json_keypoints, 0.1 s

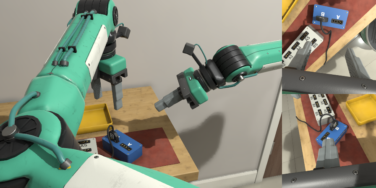R 541 -208 160, 69 44 -57, 56 -83 3, 0. L 638 -111 200, -1 -7 -100, -98 19 0, 64. Camera 246 369 567, 45 -74 -50, -85 -52 0
{"right": {"points": [458.3, -261.1, 228.4, 535.4, -199.7, 159.2, 546.6, -216.3, 159.8]}, "left": {"points": [639.7, -102.8, 319.8, 597.1, -103.1, 200.0, 679.4, -119.4, 200.1]}}

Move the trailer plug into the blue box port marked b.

{"right": {"points": [453.7, -264.1, 231.9, 530.7, -202.5, 162.7, 541.9, -219.1, 163.3]}, "left": {"points": [639.5, -99.6, 323.2, 595.5, -99.4, 204.0, 677.7, -115.7, 203.1]}}
